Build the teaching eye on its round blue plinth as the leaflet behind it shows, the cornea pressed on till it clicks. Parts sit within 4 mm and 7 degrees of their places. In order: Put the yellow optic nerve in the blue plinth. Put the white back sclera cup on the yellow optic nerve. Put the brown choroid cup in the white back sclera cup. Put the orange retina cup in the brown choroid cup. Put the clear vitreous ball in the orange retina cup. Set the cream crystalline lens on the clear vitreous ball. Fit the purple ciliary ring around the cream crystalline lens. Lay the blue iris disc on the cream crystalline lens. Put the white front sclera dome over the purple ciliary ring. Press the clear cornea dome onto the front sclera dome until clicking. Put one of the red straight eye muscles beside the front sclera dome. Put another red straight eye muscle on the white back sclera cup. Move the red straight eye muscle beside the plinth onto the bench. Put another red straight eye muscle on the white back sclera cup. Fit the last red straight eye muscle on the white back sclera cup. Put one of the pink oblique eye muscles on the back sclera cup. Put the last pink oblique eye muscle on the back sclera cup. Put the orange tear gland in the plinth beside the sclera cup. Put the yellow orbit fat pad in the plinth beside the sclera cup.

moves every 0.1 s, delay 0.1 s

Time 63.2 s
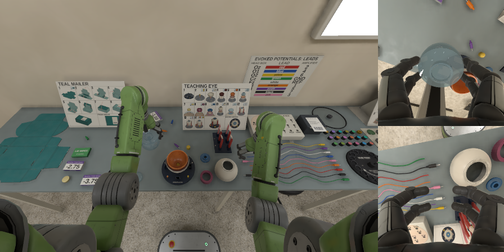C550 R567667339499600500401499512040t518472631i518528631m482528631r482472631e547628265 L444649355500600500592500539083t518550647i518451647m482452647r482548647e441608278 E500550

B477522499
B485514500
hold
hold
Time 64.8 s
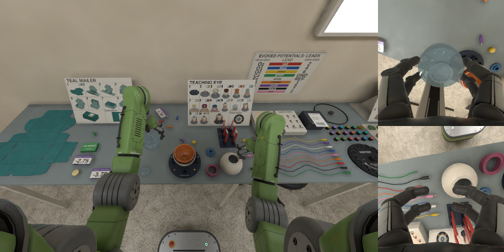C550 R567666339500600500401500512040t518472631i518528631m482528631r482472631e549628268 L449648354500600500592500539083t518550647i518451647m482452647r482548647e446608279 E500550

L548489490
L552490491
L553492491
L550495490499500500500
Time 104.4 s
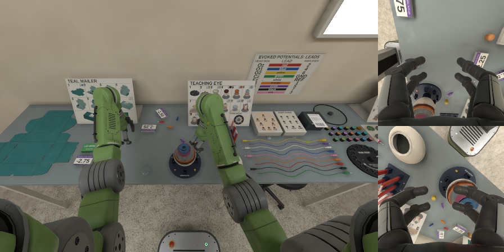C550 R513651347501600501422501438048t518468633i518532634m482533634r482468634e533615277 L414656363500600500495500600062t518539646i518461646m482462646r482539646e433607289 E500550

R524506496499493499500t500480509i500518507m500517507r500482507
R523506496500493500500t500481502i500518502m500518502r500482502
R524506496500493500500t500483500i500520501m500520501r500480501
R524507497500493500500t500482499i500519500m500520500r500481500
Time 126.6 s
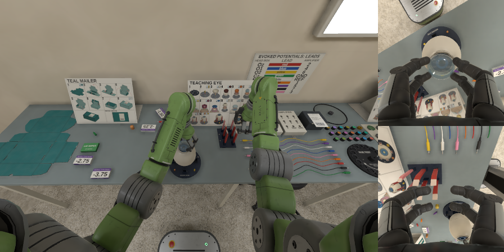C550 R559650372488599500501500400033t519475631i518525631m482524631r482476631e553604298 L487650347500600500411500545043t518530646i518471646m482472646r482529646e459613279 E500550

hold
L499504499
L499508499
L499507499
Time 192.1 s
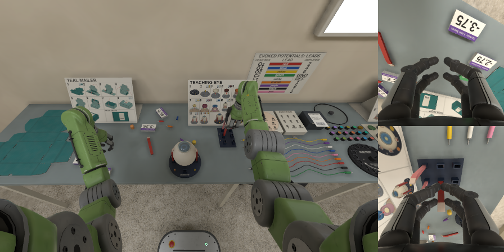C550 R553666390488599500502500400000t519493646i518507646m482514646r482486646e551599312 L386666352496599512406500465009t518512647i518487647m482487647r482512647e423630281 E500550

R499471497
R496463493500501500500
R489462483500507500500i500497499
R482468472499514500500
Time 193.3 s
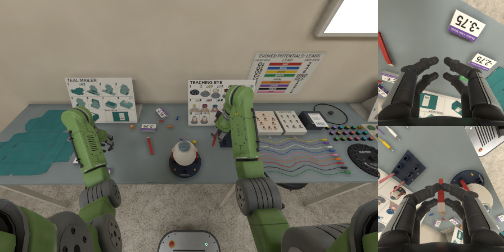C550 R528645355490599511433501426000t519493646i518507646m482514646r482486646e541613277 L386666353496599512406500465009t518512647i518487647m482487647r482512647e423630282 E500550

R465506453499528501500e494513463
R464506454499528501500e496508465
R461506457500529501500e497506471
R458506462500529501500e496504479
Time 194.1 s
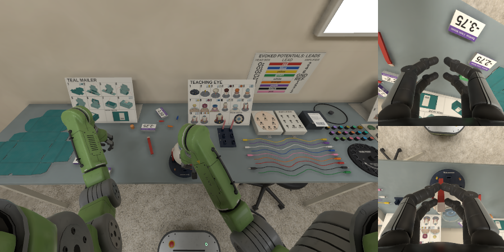C550 R495650322500598518400501495000t519493646i518507646m482514646r482486646e535621254 L386665353496599512406500465009t518512647i518487647m482487647r482512647e423630282 E500550

R488511508
R497508508
R501504504
R501501501
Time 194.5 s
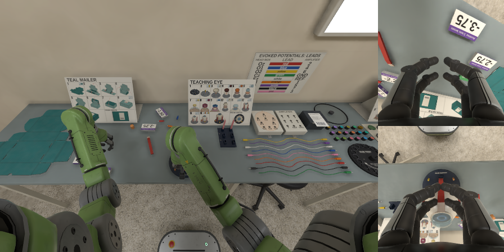C550 R488655325500599517400501499000t519493646i518507646m482514646r482486646e532623258 L386665353496599512406500465009t518512647i518487647m482487647r482512647e424630282 E500550

hold
hold
hold
hold
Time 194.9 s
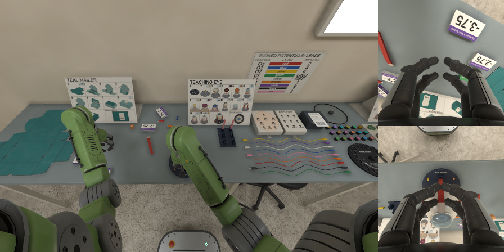C550 R488655326500599517400500499000t519493646i518507646m482514646r482486646e532623258 L386665353496599512406500465009t518512647i518487647m482487647r482512647e423630282 E500550

hold
R502500499
hold
hold
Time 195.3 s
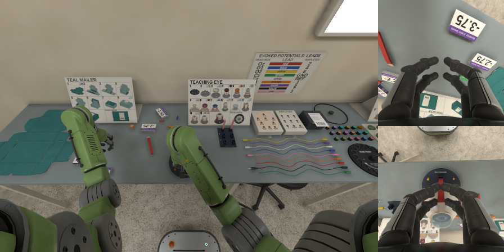C550 R488656326500599517400500499000t519493646i518507646m482514646r482486646e532623258 L386665353496599512406500465009t518512647i518487647m482487647r482512647e423630282 E500550

hold
R502502500
R502505500
R502504499
R502502499
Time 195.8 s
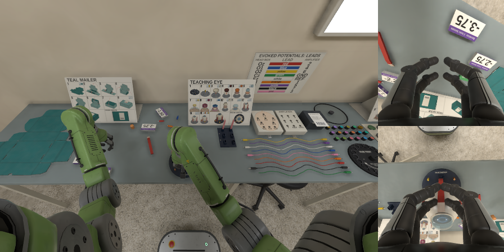C550 R488657326500599517400500499000t519493646i518507646m482514646r482486646e532624258 L386665353496599512406500465009t518512647i518487647m482487647r482512647e423630282 E500550

hold
hold
hold
hold
hold
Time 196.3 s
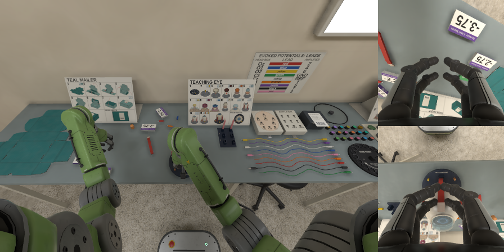C550 R489657326500599517400500499000t519493646i518507646m482514646r482486646e532624258 L386665353496599512406500465009t518512647i518487647m482487647r482512647e423630282 E500550

R500500498
R499502498
R499503498
R500503499
R501504499
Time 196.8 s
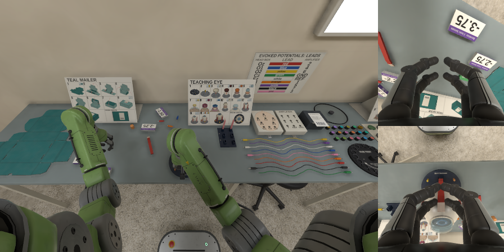C550 R488659326500599517400500499000t519493646i518507646m482514646r482486646e532625258 L386665353496599512406500465009t518512647i518487647m482487647r482512647e423630282 E500550

R501504499
R501502499
hold
hold
R502506500499500501500
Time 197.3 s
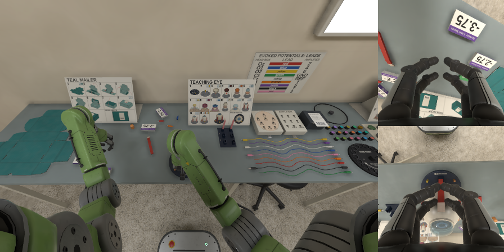C550 R488660326500599517400500499000t519493646i518507646m482514646r482486646e532626258 L386665353496599512406500465009t518512647i518487647m482487647r482512647e423630282 E500550

R502512501
R502510501499500501500
R502504500
Rt500498500i500501500m500498499r500502499
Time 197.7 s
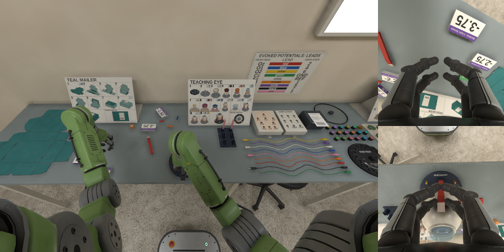C550 R488664326499599515400499499000t519493646i518507646m482514646r482486646e532628258 L386665353496599512406500465009t518512647i518487647m482487647r482512647e423630282 E500550

Rt500492501i500508501m500502500r500498500
Rt500488501i500512501m500505500r500495500
Ri500511501m500505500
Rt500494500
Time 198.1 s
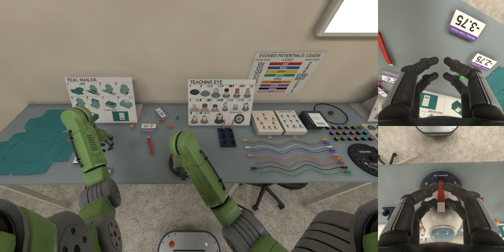C550 R488664326499599515400499499009t519487647i518512646m482516646r482484646e532628258 L386665353496599512406500465009t518512647i518487647m482487647r482512647e423630282 E500550

hold
hold
Ri500501500
hold
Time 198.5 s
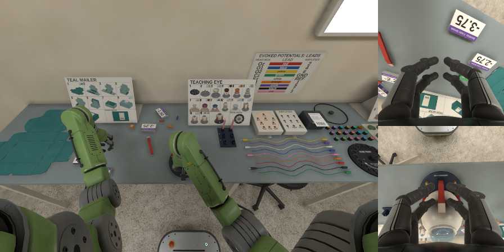C550 R488664326499599515400499499022t519481647i518519647m482520647r482481646e532628258 L386665353496599512406500465009t518512647i518487647m482487647r482512647e423630282 E500550

hold
R501492499 L508499496499500500500t500505500i500495500m500495500r500505500
R501483499 L517499493498500500500t500511500i500490500m500490500r500511500
R504474498500498500500 L528498489495501498500t500510500m500490500r500510500
R509469499499494500500 L537498486491501496500
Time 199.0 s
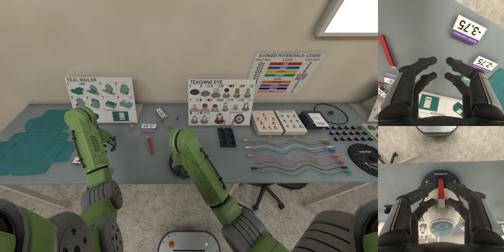C550 R489659326499599515400499498023t519481647i518519647m482520647r482481646e532626258 L391665351496600509406500465021t518519647i518482647m482482647r482518647e425631281 E500550

R520473503499486500500 L542499485488500496500
R530479509499477499500 L544500484486500495500
R540487515499472499500 L543500484487500495500
R545493519499470499500 L540499485489500496500
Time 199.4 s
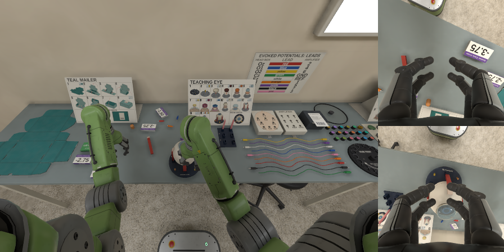C550 R500648330495599513405499467023t519481647i518520647m482520647r482481646e535617259 L411665343503599490406500465030t518523647i518478647m482477647r482523647e432623279 E500550

R544498520499473499500 L531499488493500497500
R539501519499479499500e506498512 L521500491e507487493
R529502514500488499500e504504511 L511500495499500499500
R519501509
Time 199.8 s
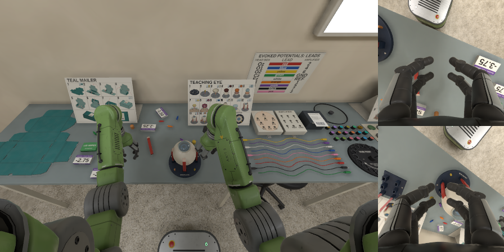C550 R516649338492599509419498441023t519481647i518520647m482520647r482481646e538616262 L420666340505599484406500465030t518523647i518477647m482477647r482523647e435619277 E500550

R509501503
R503500500
hold
hold
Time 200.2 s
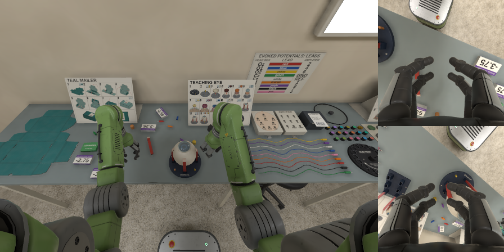C550 R519649339492599509420499440023t519481647i518520647m482520647r482481646e539616264 L421666340506598484406500465030t518523647i518477647m482477647r482523647e436618276 E500550

B502500500
B510501500
B520501500
L500501502 B530502500
B539502500
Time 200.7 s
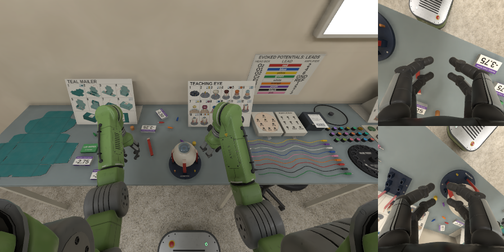C550 R519649341492599510420500440023t519481647i518520647m482520647r482481646e539617268 L420665341506599484406500465030t518523647i518477647m482477647r482523647e435618281 E500550

B546503499
B549503499
B550503500
B549502500
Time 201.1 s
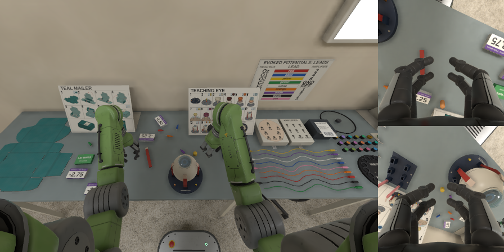C550 R519650339492599509420499440023t519481647i518520647m482520647r482481646e539616266 L421666340506598483406500465030t518523647i518477647m482477647r482523647e436618279 E500550

B545502499
B539502499
B532502500
B523501500
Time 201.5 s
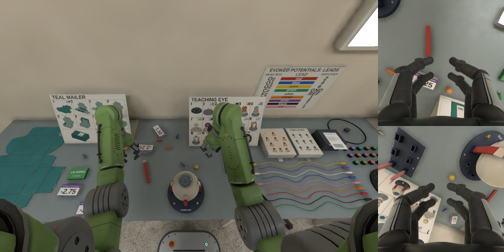C550 R519649339492599509420499440023t519481647i518520647m482520647r482481646e539616263 L420666339506598483406500465030t518523647i518477647m482477647r482523647e436618276 E500550

B512501500
hold
hold
hold
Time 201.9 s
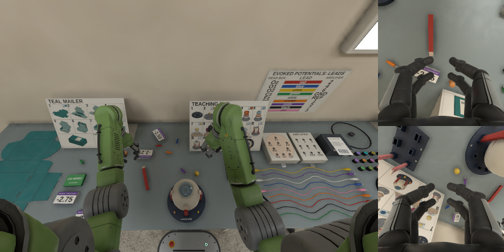C550 R519649338492599509420499440023t519481647i518520647m482520647r482481646e539616262 L421666338506598483406500465030t518523647i518477647m482477647r482523647e436618274 E500550

hold
hold
hold
hold
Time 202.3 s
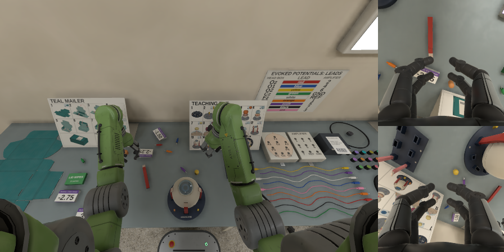C550 R519649340492599509420499440023t519481647i518520647m482520647r482481646e539616264 L420666340506598484406500465030t518523647i518477647m482477647r482523647e436618277 E500550

hold
hold
hold
L506501497499500500500
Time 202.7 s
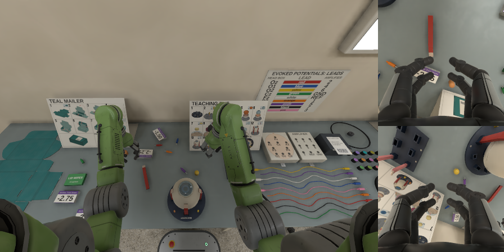C550 R519649339492599509420499440023t519481647i518520647m482520647r482481646e539616264 L421666339506598484406500465030t518523647i518477647m482477647r482523647e436618276 E500550

Re500501502 L511505496497500499500e503495501
L515507494493500497500
L517508492489500496500
L517510492488500495500
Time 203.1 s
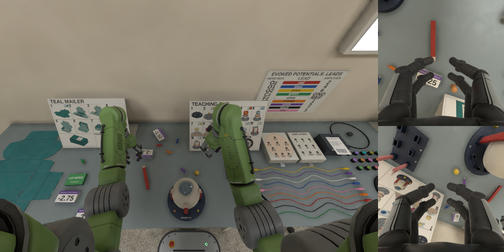C550 R519650340492599509420499440023t519481647i518520647m482520647r482481646e539617264 L424669338508597478406500465030t518523647i518477647m482477647r482523647e437617277 E500550

L515510493488500496500
L512510495490500496500
L508511496493500497500
L504510497496500498500
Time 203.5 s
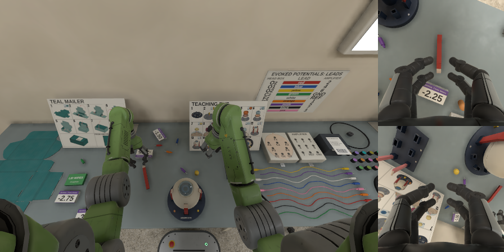C550 R519650339492599509420499440023t519481647i518520647m482520647r482481646e539617264 L432674335515591460406500465030t518523647i518477647m482477647r482523647e437613284 E500550

L503509497
L502506498
L501503499500500500500
hold
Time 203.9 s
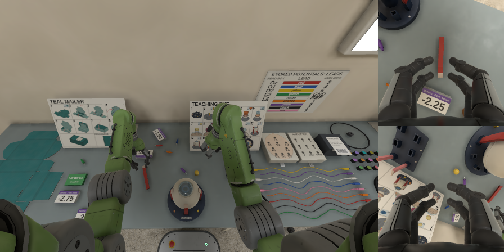C550 R519650339492599509420499440023t519481647i518520647m482520647r482481646e539617264 L433677334516589458406500465030t518523647i518477647m482477647r482523647e437615285 E500550

hold
hold
hold
L500506498
L500514498e500507501
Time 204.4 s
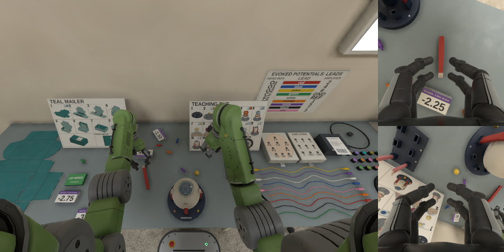C550 R519650339492599509420499440023t519481647i518520647m482520647r482481646e539617264 L433678334516589458406500465030t518523647i518477647m482477647r482523647e437616285 E500550

L500522499e500508502
L500526500
L500525499e500509501
L500519499e500505501
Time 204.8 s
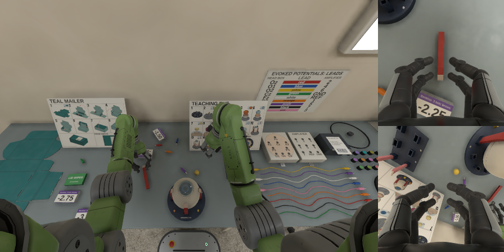C550 R519649339492599509420499440023t519481647i518520647m482520647r482481646e539617264 L432687334516589457406500465030t518523647i518477647m482477647r482523647e436619286 E500550

L501512498
L501504499
Lt500497500i500504499m500503500r500497500
L500501499501500500500t500495500i500506499m500505500r500495500
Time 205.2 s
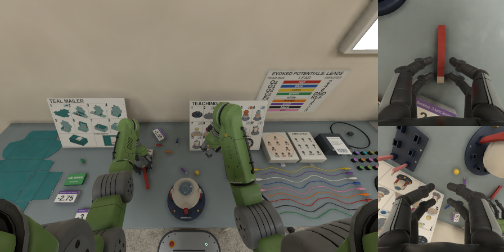C550 R519649339492599509420499440023t519481647i518520647m482520647r482481646e539617264 L432691334516589458406500465030t518523647i518477647m482478646r482523647e436620286 E500550

Lt500495500
Lt500495500i500505500m500505500r500495500
Lt500495500i500504500m500505500r500495500
Lt500495500i500504500m500505500r500495500
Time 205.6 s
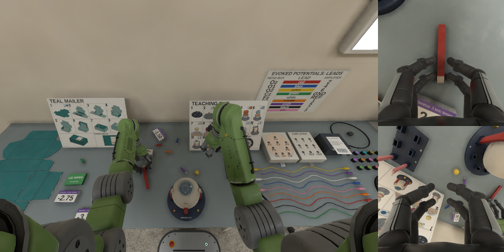C550 R519649340492599509420499440023t519481647i518520647m482520647r482481646e539617264 L432692335516590458406500465017t518517647i518484646m482482647r482520647e436620286 E500550

Lt500495500i500505500m500505500r500495500
Lt500495500m500505500r500495500
Lt500495500i500504500m500505500r500495500
Lt500495500i500505500m500501500r500499500
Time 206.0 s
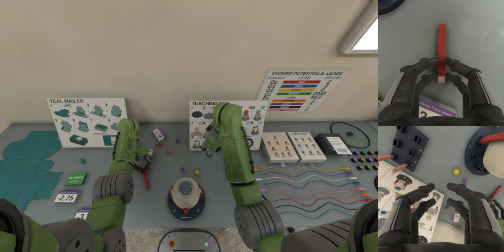C550 R519649340492599509420499440023t519481647i518520647m482520647r482481646e539617264 L432691335516590459406500465006t518511647i518488646m482486647r482517647e436620286 E500550

Lt500495500i500505500
Lt500495500i500505500
Lt500500499i500501499m500502499r500498499
Lt500497498i500505498m500507498r500492498
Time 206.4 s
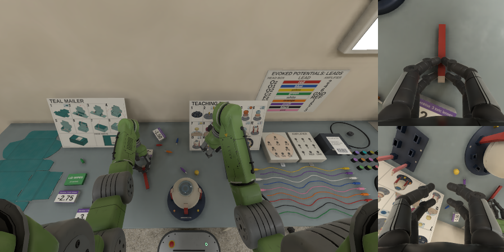C550 R519649340492599509420499440023t519481647i518520647m482520647r482481646e539617264 L432691335516590459406500465000t518506647i518492647m482487647r482517647e436620286 E500550

Lr500493498
Lt500496498i500506497m500508497r500492497
Lt500498499i500504498m500506498r500494498
hold
L500500498
L500499498
L501494497
L501488496
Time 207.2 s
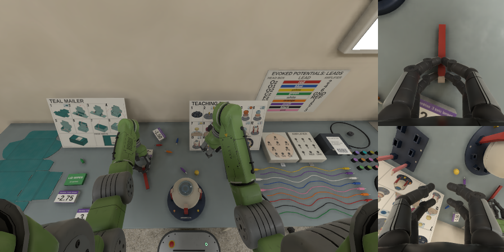C550 R519649339492599509420499440023t519481647i518520647m482520647r482481646e539617264 L433691334516590458406500465000t518506646i518493646m482487647r482516646e437620285 E500550

L502482495
L502479494
Re500501501 L503479492e502483495
L504480490
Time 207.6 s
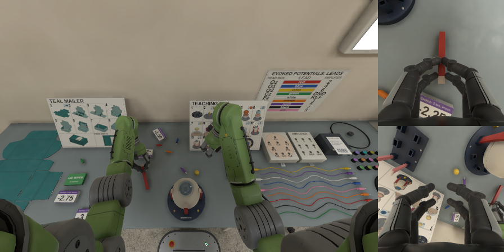C550 R519650339492599509420499440023t519481647i518520647m482520647r482481646e539618264 L433683332516590459406500465000t518506646i518493646m482487647r482516646e437615282 E500550

L505481488
L505482487
L505482486
L506484485
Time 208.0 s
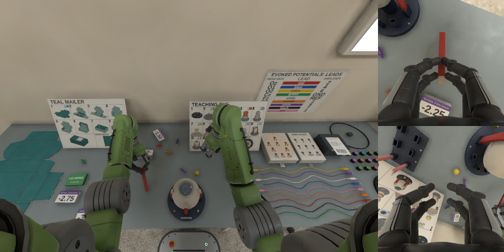C550 R519651339492599509420499440023t519481647i518520647m482520647r482481646e539618264 L435676327516590459406500465000t518506646i518493646m482487647r482516646e438611277 E500550

L506488485
L504491487
L502495493
L501498498
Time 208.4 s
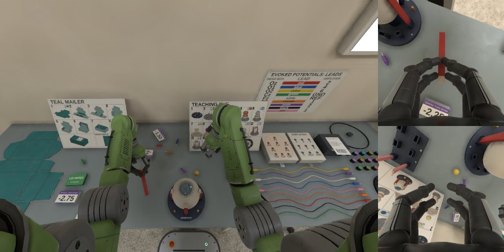C550 R519651340492599509420499440023t519481647i518520647m482520647r482481646e539619264 L437672322516590459406500465000t518506646i518493646m482487647r482516646e439608272 E500550

hold
hold
Li500503499
hold
